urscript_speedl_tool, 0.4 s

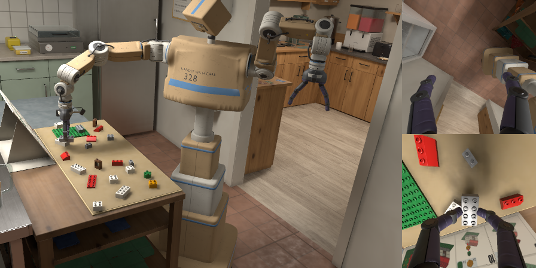R -567 761 1658, 0 100 0, 18 0 -98, 24, tips 0 -19 145, 0 21 147. L 478 447 1474, 0 100 0, -96 0 28, 126, tips 0 75 146, 0 -74 147. Base. Camera 831, 3 38 92, 100 -9 0

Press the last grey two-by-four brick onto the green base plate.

speedl(in_tool([-0.011, -0.104, -0.031, 0.01, 0.00, 1.46]), a=5) # right
rq_move(236) # right
set_thumb([0.000, 0.000, 0.000]) # right
set_index([0.000, 0.000, 0.000]) # right
speedl(in_tool([-0.001, 0.001, 0.000, 0.00, 0.00, 0.00]), a=5) # left
rq_move(0) # left
set_thumb([0.000, 0.000, 0.000]) # left
set_index([0.000, 0.000, 0.000]) # left
set_base([0.000, 0.000, 0.000])
